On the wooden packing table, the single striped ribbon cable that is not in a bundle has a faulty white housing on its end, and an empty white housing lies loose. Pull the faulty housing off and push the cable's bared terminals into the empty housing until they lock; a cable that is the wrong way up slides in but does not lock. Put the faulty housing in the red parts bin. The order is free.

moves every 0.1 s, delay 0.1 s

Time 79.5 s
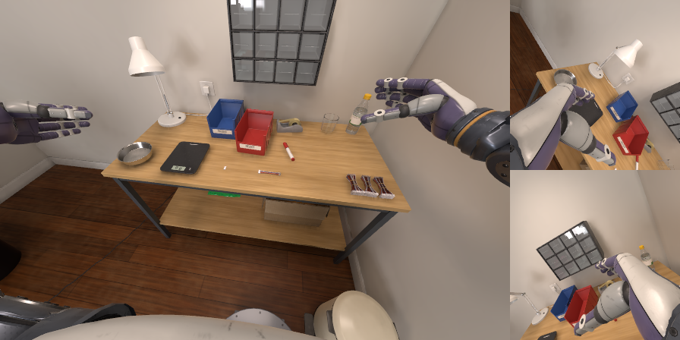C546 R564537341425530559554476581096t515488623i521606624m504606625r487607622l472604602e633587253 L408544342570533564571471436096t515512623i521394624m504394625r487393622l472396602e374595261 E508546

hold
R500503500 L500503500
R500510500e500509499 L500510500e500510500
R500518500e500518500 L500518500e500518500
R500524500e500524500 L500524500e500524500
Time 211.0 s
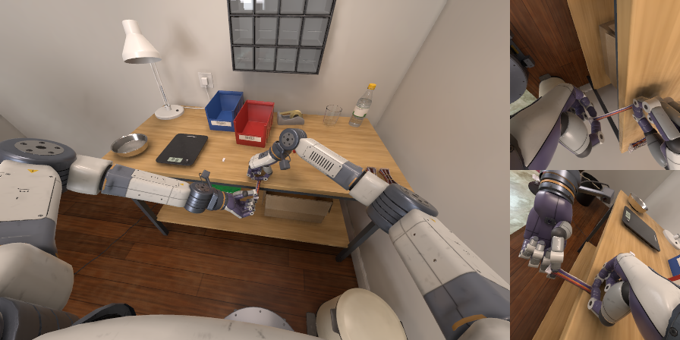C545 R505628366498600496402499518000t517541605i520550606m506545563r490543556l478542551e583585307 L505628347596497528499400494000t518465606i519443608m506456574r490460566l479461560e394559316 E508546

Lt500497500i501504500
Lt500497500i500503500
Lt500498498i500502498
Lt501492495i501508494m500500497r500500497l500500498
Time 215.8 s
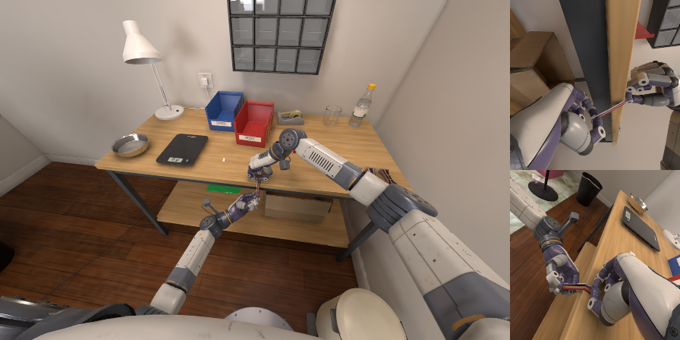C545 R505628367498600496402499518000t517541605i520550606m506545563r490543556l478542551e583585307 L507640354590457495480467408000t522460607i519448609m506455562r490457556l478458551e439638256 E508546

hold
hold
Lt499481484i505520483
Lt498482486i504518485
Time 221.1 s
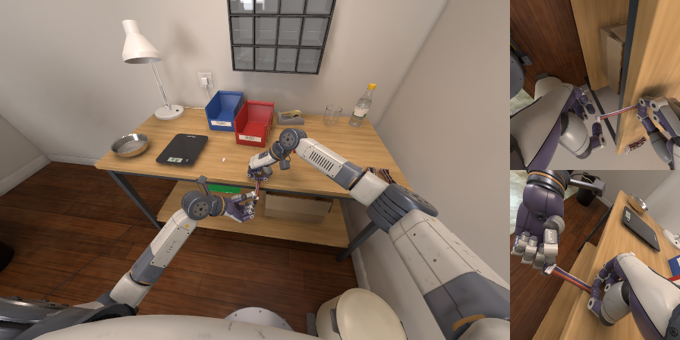C545 R505628366498600496402499518000t517541605i520550606m506545563r490543556l478542551e583585307 L504628345594497534499400493008t518469606i518436608m507456574r490460566l479461559e416631262 E508546

L502501509
L501501506
hold
hold
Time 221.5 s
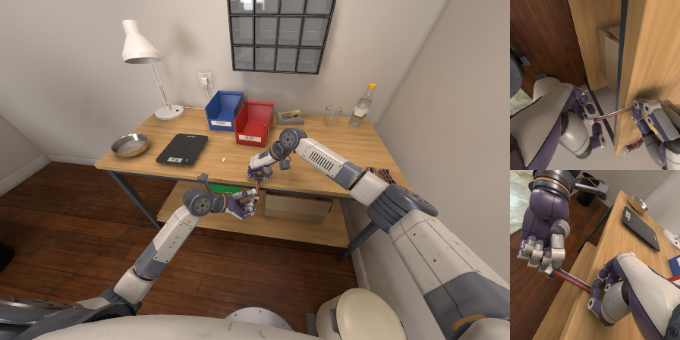C545 R505628366498600496402499518000t517541605i520550606m506545563r490543556l478542551e583585307 L505628347594497534499400493008t518469606i518436608m507456574r490460566l479461559e417631264 E508546

Lt499496500i500504500
hold
hold
Lt500498500i500504500
hold
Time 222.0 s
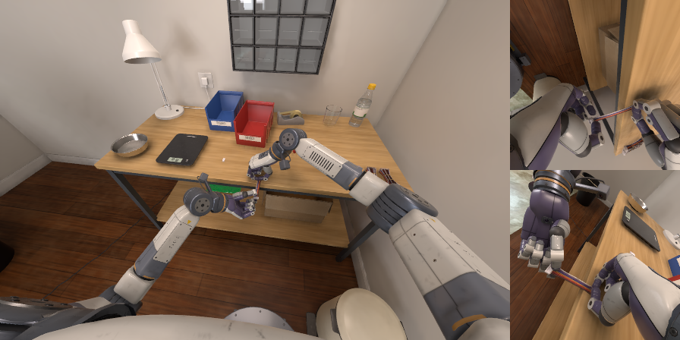C545 R505628366498600496402499518000t517541605i520550606m506545563r490543556l478542551e583585307 L505628347594497534499400493003t517466606i518439608m507456574r490460566l479461559e417631265 E508546

Lt500498500i500504500
Lt500503500i500504500
Li500504500
Li500504499
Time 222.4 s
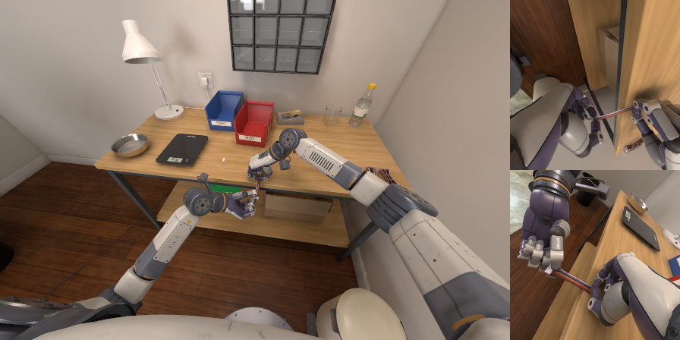C545 R505628366498600496402499518000t517541605i520550606m506545563r490543556l478542551e583585307 L505628347594497534499400493000t517464606i518443608m507456574r490460566l479461559e417631265 E508546

Lt500497499i500501498
Lt502489495i502507494m500500497r500499498l500500498
Lt500496500i500501500m499500500r499500500l500500501
Lt500502501i499498501l500500501
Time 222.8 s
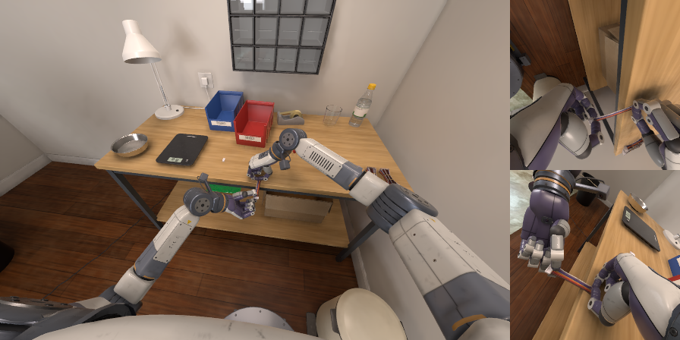C545 R505628366498600496402499518000t517541605i520550606m506545563r490543556l478542551e583585307 L505628347594497534499400493000t518464605i519447606m507456574r490460566l479461559e417631265 E508546

Lt501494497i501506497m500500499r500500499l501500500
Lt502484490i503514489m500500497r500500497l501500497
Lt503478486i504519486
Lm500500497r500500497l501500497
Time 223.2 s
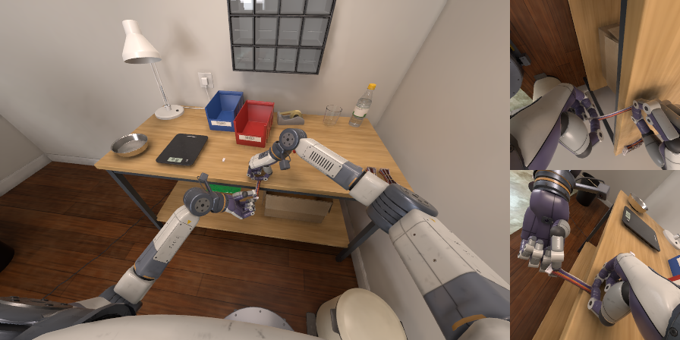C545 R505628366498600496402499518000t517541605i520550606m506545563r490543556l478542551e583585307 L505628347594497534499400493000t518462604i520448606m506456572r490460564l479461558e417631265 E508546

Lt502483490i503517489m500500497r500500497l501500498
Lt502488493i503513492m500500497l500500498
L500502502t501492495i502509494m500500497r500500497l500500498
Lm500500497l500500498
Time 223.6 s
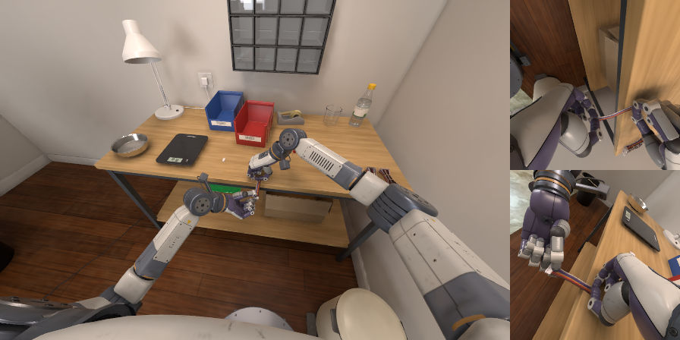C545 R505628366498600496402499518000t517541605i520550606m506545563r490543556l478542551e583585307 L505628347594497534499400493000t518461605i519448607m506456568r490460561l479461555e417631265 E508546

Lm500500497r500499497l500499498
hold
Lm500499497r500499498l500499498
hold
L500502501
Lr500499499l500499499
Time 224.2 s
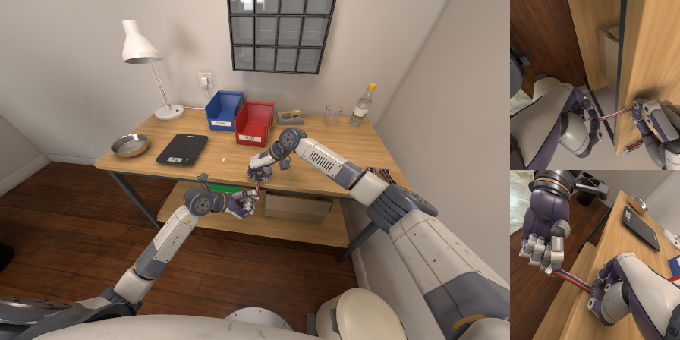C545 R505628366498600496402499518000t517541605i520550606m506545563r490543556l478542551e583585307 L505628347594497534499400493000t518462605i519448607m506455563r490459557l478459552e417631265 E508546

Lt501490495i502510494
Lt502488493i503512492r499498499
Lt502485491i503514490
L501501501500499500500t503482488i504516487
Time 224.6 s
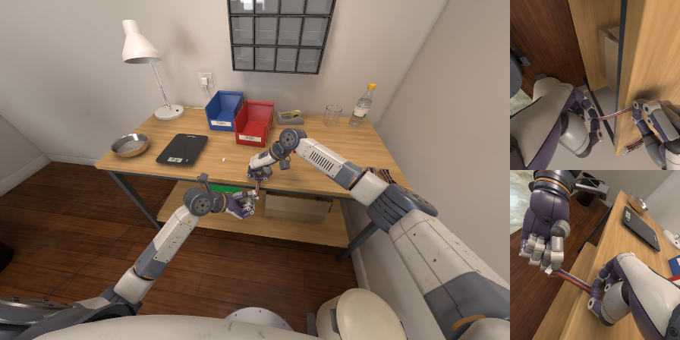C545 R505628366498600496402499518000t517541605i520550606m506545563r490543556l478542551e583585307 L505628347594497534499400493000t518462605i519449607m506455563r490458556l478459551e417631264 E508546

L502501501500497500500t503480486i505518485
L502504501503497499500t503479486i505519484
L502508502510499497500t503478485i505520483
L501511504517501495500
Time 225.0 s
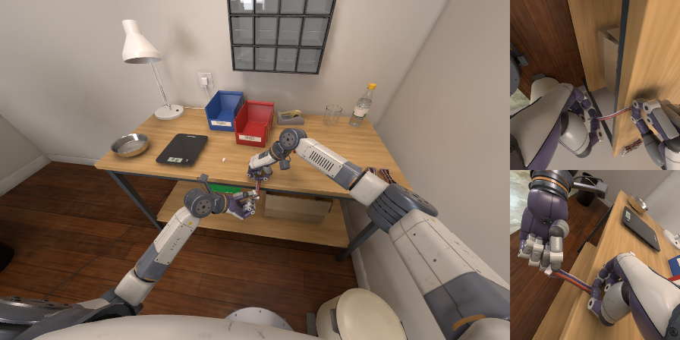C545 R505628366498600496402499518000t517541605i520550606m506545563r490543556l478542551e583585307 L505628347593496536499400491000t518462605i519449607m506455563r490457556l478458551e418632263 E508546

L501511505520501494500
L501511505520501494500e497501484
L501511506519502494500e495499490
L501510507519502495500
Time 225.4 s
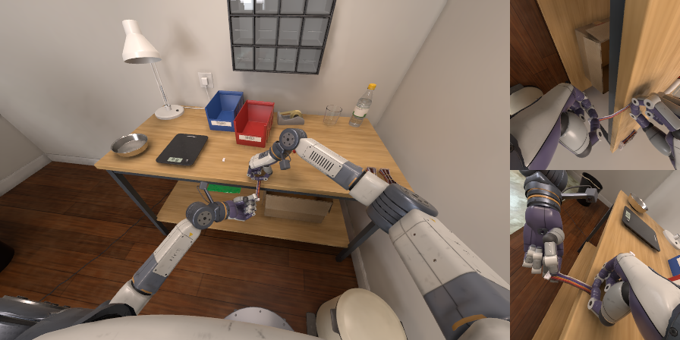C545 R505628367498600496402499518000t517541605i520550606m506545563r490543556l478542551e583585307 L506631348593482533493405470000t518461605i519448607m506455563r490457556l478458551e416632256 E508546

L501509507519502495500
L501509508519501494500
L500510509519501495500e505502502
L500509509519501495500e525511494
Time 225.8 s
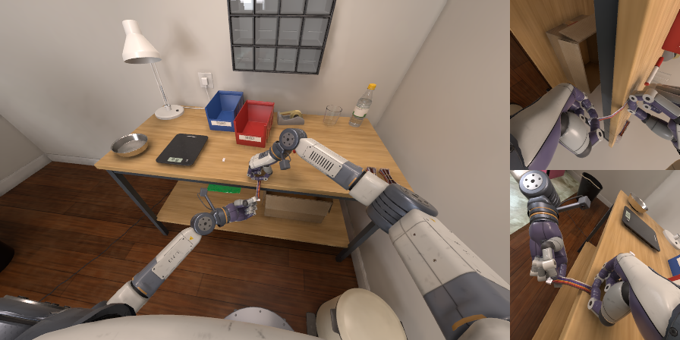C545 R505628367498600496402499518000t517541605i520550606m506545563r490543556l478542551e583585307 L506634350592466522484419443000t518461605i519448607m506455563r490457556l478458551e413631257 E508546

L501507509520502495500
L502507509520502494500
L502506509520502494500
L502505509520502494500
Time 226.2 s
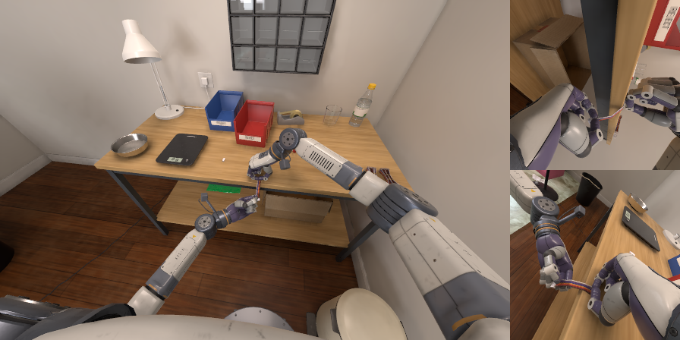C545 R505627367498600496402499518000t517541605i520550606m506545563r490543556l478542551e583585307 L506636352589456509478439424000t517461606i519448607m506455563r490457556l478458551e426636253 E508546

L502505510520502495500
L501505508515502496500
L501505505508501498500
L500508500
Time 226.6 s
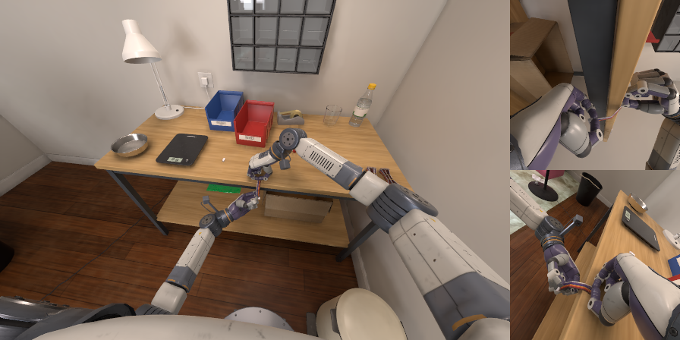C545 R505627366498600496402499518000t517541605i520550606m506545563r490543556l478542551e583585307 L506638355586449495472462411000t517461606i519448607m506455563r490457556l478458551e440638257 E508546

L500513497
L500518494499501500500
L500522492
L500522492
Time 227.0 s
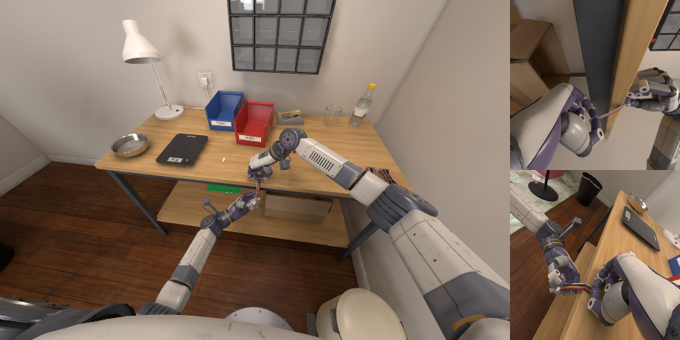C545 R505628367498600496402499518000t517541605i520550606m506545563r490543556l478542551e583585307 L506639355585448493472466410000t520461606i519448607m506455563r490457556l478458551e442638258 E508546

L500522493
L500522493
hold
hold
